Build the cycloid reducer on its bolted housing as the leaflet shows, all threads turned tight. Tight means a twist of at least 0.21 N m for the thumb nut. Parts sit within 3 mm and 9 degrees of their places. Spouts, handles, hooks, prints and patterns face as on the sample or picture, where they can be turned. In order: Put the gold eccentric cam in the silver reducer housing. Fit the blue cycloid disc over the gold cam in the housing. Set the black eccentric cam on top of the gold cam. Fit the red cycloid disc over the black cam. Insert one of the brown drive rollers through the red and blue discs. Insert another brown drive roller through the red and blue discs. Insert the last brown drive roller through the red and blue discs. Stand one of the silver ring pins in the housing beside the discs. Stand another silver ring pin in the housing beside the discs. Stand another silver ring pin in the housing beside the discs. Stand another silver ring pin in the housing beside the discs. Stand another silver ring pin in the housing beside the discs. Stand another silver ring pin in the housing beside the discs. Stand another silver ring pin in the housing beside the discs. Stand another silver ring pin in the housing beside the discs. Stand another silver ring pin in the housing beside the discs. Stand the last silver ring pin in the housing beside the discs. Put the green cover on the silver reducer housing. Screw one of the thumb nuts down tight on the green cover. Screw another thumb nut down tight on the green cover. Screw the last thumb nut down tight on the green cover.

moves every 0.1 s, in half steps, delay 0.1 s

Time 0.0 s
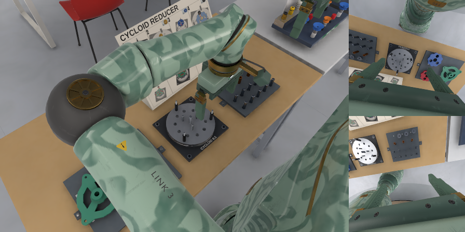C556 R587599385499600499572501570110e650526354 L526623339500600499428499431110e473559291

hold
R500504500 L500504500
R500516500e496512498 L500516500e500506502
R500530500e494526495 L500530500e500516504
R498542500e494536497 L498542500e497528506
R498550502e494540503 L498550500e495536508
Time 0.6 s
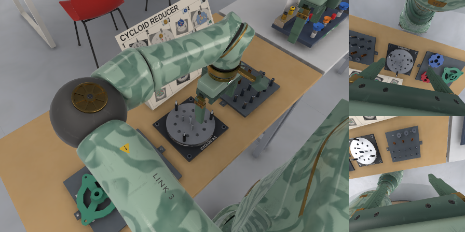C556 R587604385499600499572501570110e650529354 L526628339500600499427499431110e473561291

R500548500e496540504 L500548500e495538508
R500538498e498538500 L502538500e495534508
R500534498e496536498 L502536498e495532508
R500536498e496536498 L500536498e495534508
R500536500e496538498 L500536500e493534507
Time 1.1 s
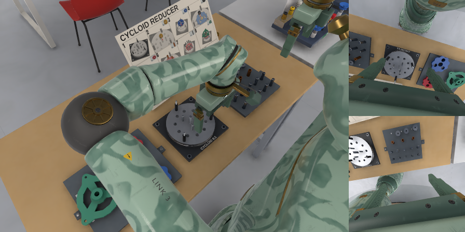C556 R587617385499600499572501570110e649539355 L526641339500600499428499431110e471571293

R500536500e498540498 L500538500e493534507
R502538498e498540498 L500538500e493534507
R502536498e496536496 L500534498e495532508
R502532498e497536494 L502530498e495530508
R502522498e499534488 L502522498e495524506
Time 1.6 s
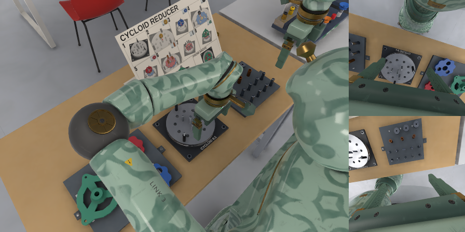C556 R587627385499600499572501570110e648550354 L526651339500600499428499431110e470581296

R502508498e499518488 Le498510502
hold
hold
R500502498
hold
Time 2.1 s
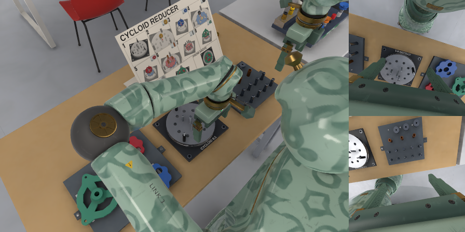C556 R587629385499600499572501570110e648554351 L526653339500600499428499431110e469583296

L498502498
L489502493
L471502487
L444504479
L420506471500498500500
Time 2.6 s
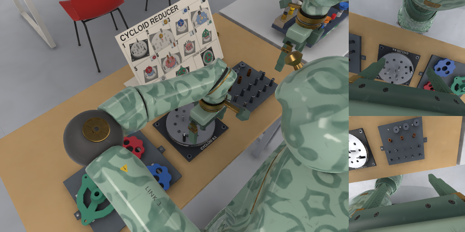C556 R587629385499600499572501570110e648554352 L521653337500600499427499431110e467583294

L407508466
L403508465500498500500
L403508463500496502500
L403510463
L401508463500498502500
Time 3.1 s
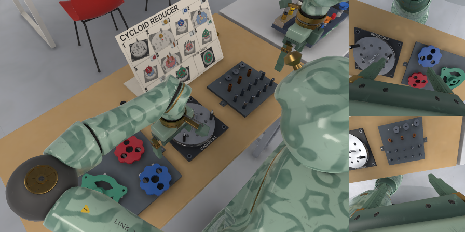C556 R587629385499600499572501570110e648554352 L496656328500600500429500429110e452585275

L401508463
L401508465500498500500
L403508465500496500500
L405508466
L411508466
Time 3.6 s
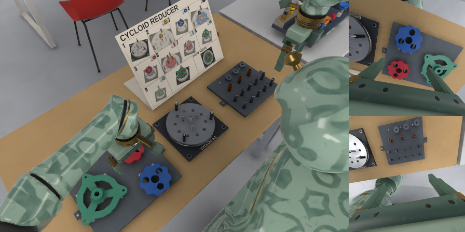C556 R587629385499600499572501570110e648554352 L469658318501600500431501428110e443588253

L436516476500498502500
L467522489
L488516497
hold
hold
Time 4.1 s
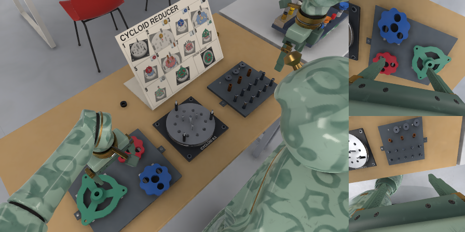C556 R587629385499600499572501570110e648554352 L457662313501600500431501427110e441591244

hold
hold
B500496504
B499487512
B498477521
B498469528
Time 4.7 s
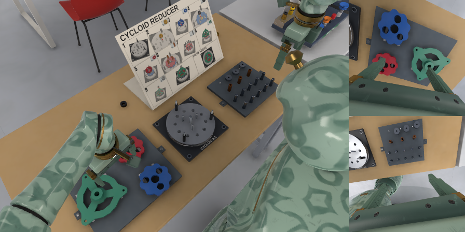C556 R587629387500600500570501571110e649554354 L458663313501600500433501426110e443591243

B497462535
B497456540
B497452543
B498451544
B498452544
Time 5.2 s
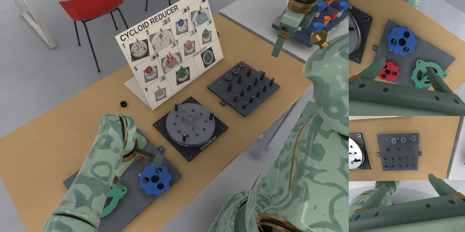C556 R587629404500600499559501581110e652554378 L471662311500600500445501417110e464591240

B497455542
B497459538
B498465532
B498473524
B499483516
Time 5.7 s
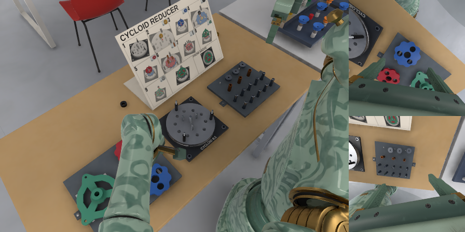C556 R584629420500600499547501588110e652554405 L482662311500600500457500410110e487591240

B499492507
L498500496500500500500
hold
hold
hold
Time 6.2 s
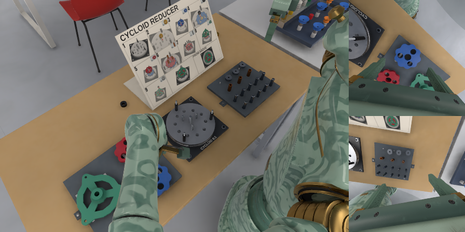C556 R583629422500600499545501589110e652554410 L484662311500600500459500409110e492591241

R497506512500502500460e498514520
R492516527500502500460e498530542
R485528553500504500460e490548563
R480540572500508500466e480548567
R477546582502508500500e469538555
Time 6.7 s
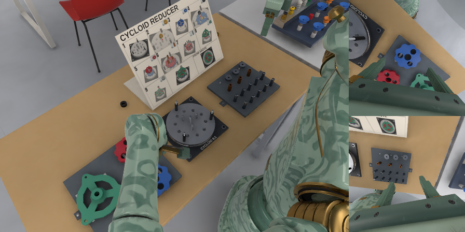C556 R580634430500600499547501588050e651561419 L484662311500600500459500409110e492591241

R474546586502508500500e464534549
R474546586502510500500e460536547
R474548588502510500500
R474548588502508500500
R470546586502508500500
